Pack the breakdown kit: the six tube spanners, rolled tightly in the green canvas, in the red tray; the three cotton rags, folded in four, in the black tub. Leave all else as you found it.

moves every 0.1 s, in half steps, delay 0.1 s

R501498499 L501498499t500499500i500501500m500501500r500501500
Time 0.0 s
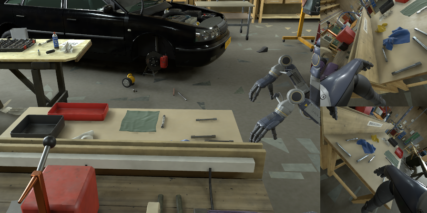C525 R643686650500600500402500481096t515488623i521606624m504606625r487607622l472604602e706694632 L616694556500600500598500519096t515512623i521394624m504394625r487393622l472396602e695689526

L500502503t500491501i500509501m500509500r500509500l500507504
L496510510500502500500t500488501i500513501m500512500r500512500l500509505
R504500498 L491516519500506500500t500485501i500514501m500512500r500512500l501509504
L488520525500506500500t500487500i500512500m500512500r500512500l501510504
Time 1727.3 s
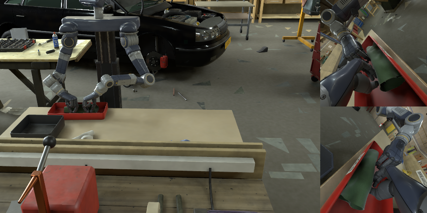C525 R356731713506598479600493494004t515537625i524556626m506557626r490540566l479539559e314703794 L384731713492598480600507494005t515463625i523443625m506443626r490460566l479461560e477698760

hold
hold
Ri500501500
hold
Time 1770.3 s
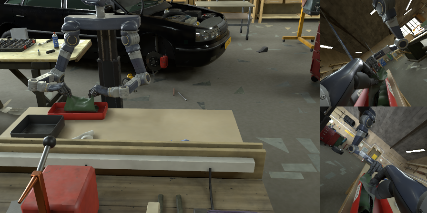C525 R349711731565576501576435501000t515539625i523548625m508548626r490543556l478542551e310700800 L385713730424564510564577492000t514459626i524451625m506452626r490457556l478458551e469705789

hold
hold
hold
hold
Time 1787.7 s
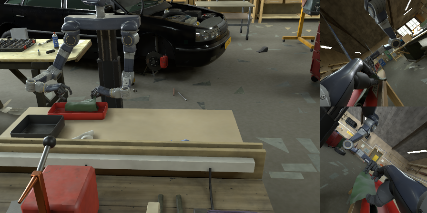C525 R342715737564577503576436503045t515517624i524577626m506577625r490540566l479539559e302696805 L385720744424564510564577492000t514459626i524451625m506452626r490457556l478458551e440708808

R501500479500494500500
R501502479500494500500
R502504477499496501500
R503506479499496501500
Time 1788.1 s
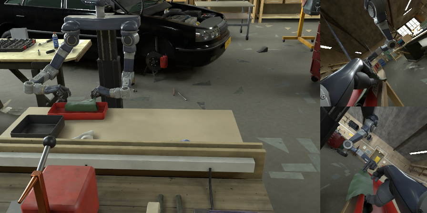C525 R342716732564577506576436506045t515517624i524577626m506577625r490540566l479539559e299693798 L385720744424564510564577492000t514459626i524451625m506452626r490457556l478458551e440708808

R502508483500496500500
R502508489
R503504494499498501500
R501500499
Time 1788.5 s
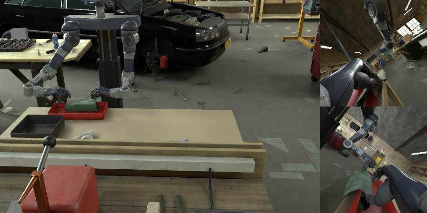C525 R342717729564577508576436508045t515517624i524577626m506577625r490540566l479539559e298691793 L385720744424564510564577492000t514459626i524451625m506452626r490457556l478458551e440708808

hold
hold
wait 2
R503504500
R503508500
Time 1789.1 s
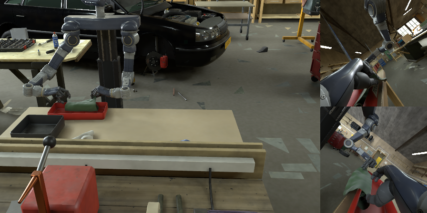C525 R342718728563577508576436509045t515517624i524577626m506577625r490540566l479539559e298691793 L385720744424564510564577492000t514459626i524451625m506452626r490457556l478458551e440708808

R504512498499498499500
R503514497
R503516497500498500500
R503516497500498500500
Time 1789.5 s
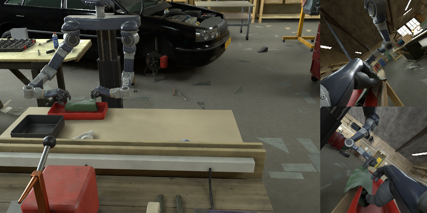C525 R342721728564576508576436510045t515517624i524577626m506577625r490540566l479539559e299691791 L385720744424564510564577492000t514459626i524451625m506452626r490457556l478458551e440708808

R503514497500498500500
R503512497500498500500
R501508499
R503506500
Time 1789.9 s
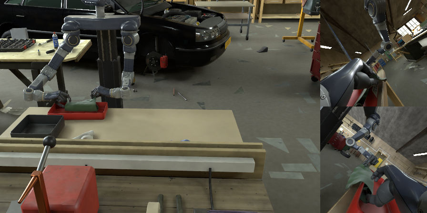C525 R343724727564576510575435511045t515517624i524577626m506577625r490540566l479539559e299691789 L385720744424564510564577492000t514459626i524451625m506452626r490457556l478458551e440708808

hold
hold
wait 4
R506500503
R509500502499498501500
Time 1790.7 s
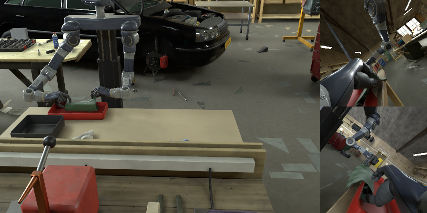C525 R343724727564576509575435511045t515517624i524577626m506577625r490540566l479539559e299691789 L385720744424564510564577492000t514459626i524451625m506452626r490457556l478458551e440708808

R510500501
R510498501
R511498502
R511500502e497498500
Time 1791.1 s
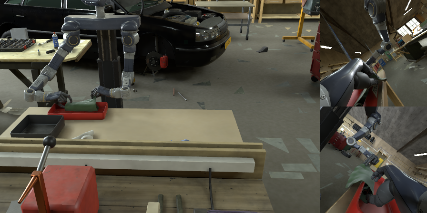C525 R345725727563577510576436512045t515517624i524577626m506577625r490540566l479539559e300692789 L385720744424564510564577492000t514459626i524451625m506452626r490457556l478458551e440708808

R511500502
R509498502
R509498502
R510498501
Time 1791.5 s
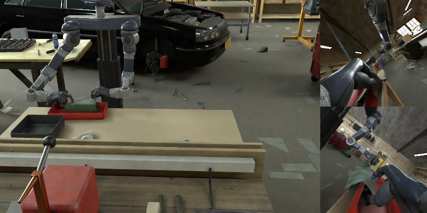C525 R347725727564577510576436512045t515517624i524577626m506577625r490540566l479539559e300692789 L385720744424564510564577492000t514459626i524451625m506452626r490457556l478458551e440708808

R511496502
R510496504
R509496502
R509496502500500497500
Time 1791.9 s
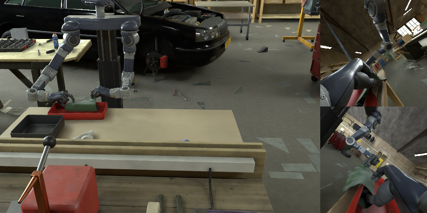C525 R349724727563577510576436512045t515517624i524577626m506577625r490540566l479539559e300692790 L385720744424564510564577492000t514459626i524451625m506452626r490457556l478458551e440708808

R509494502
R509494502500500497500
R507492501501500496500
R507492501500500494500
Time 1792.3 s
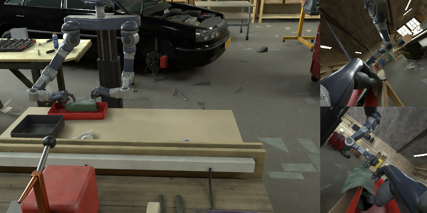C525 R350723727565575510574434512045t515517624i524577626m506577625r490540566l479539559e301693789 L385720744424564510564577492000t514459626i524451625m506452626r490457556l478458551e440708808

R506492503500500494500
R504492504501500493500
R504494504
R504496501500500497500
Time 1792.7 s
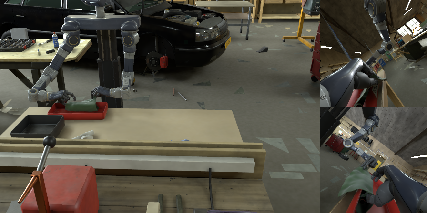C525 R351722727569572510571431511045t515517624i524577626m506577625r490540566l479539559e302693790 L385720744424564510564577492000t514459626i524451625m506452626r490457556l478458551e440708808

R504496501500500497500
hold
hold
hold
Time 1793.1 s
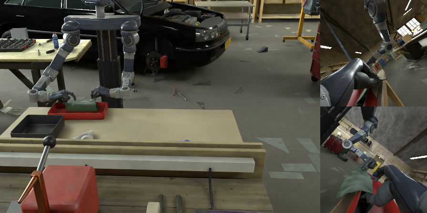C525 R351721727570571510570429511045t515517624i524577626m506577625r490540566l479539559e302693789 L385720744424564510564577492000t514459626i524451625m506452626r490457556l478458551e440708808

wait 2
R503496503501500499500
hold
R504496501500500497500
R506496503
hold
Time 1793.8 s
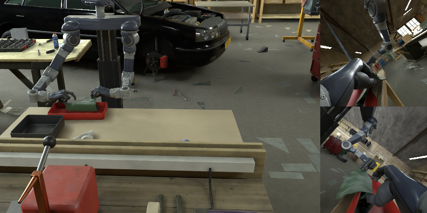C525 R352721727571570511569428511045t515517624i524577626m506577625r490540566l479539559e302694789 L385720744424564510564577492000t514459626i524451625m506452626r490457556l478458551e440708808

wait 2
Rt500502500i500498500m500498500
Rt500505500i500495500m500495500
Ri500494500m500495500
Rt500505500i500494500m500495500
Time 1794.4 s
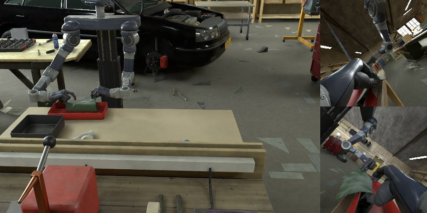C525 R352721727571570511569428511038t515520625i523573626m506573625r490540566l479539559e302694790 L385720744424564510564577492000t514459626i524451625m506452626r490457556l478458551e440708808

Rt500504500i500494500m500495500
Rt500505500i500494500m500495500
Rt500505500i500494500m500495500
Rt500505500i500494500m500495500
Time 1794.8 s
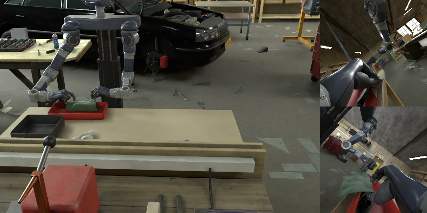C525 R352721727571570511569428511027t515524625i524565626m506567625r490540566l479539559e302694790 L385720744424564510564577492000t514459626i524451625m506452626r490457556l478458551e440708808

Rt500506500i500494500m500495500
Rt500506500i500494500m500495500
Rt499506500i500494500m500495500
Rt499506500i500494500m500495500
